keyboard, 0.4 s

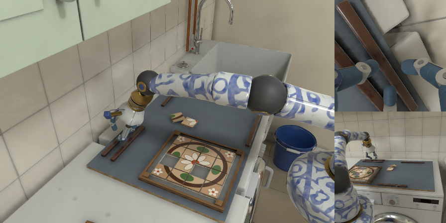R -152 599 772, -42 88 21, -2 -24 97, 34, tips 0 -25 146, 21 12 147, -22 13 146. Base. Camera 651, 1 55 83, 100 -2 0

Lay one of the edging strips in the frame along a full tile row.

> d1 f11 j1 x1
